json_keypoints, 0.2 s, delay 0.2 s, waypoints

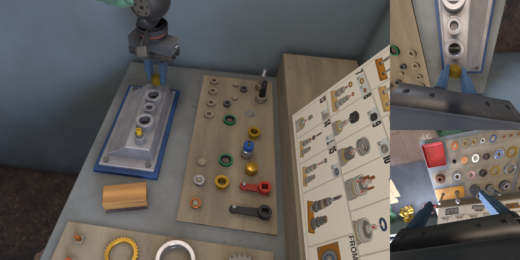R 633 -105 400, 0 0 -100, 0 100 0, 110. L 586 716 97, 0 0 -100, -95 32 0, 25. Base. Camera 710 112 601, -2 65 -76, 100 6 2
{"right": {"points": [633.1, -104.8, 520.2, 632.8, -170.1, 400.3, 632.9, -40.1, 400.0]}, "left": {"points": [586.6, 715.1, 216.7, 564.8, 722.8, 96.8, 607.8, 708.2, 96.7]}, "base": [0.0, 0.0, 0.000]}

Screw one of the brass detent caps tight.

{"right": {"points": [633.4, -105.1, 520.0, 633.3, -170.2, 400.1, 633.4, -40.2, 399.9]}, "left": {"points": [585.4, 715.8, 217.4, 581.9, 724.8, 97.3, 590.2, 706.1, 97.4]}}
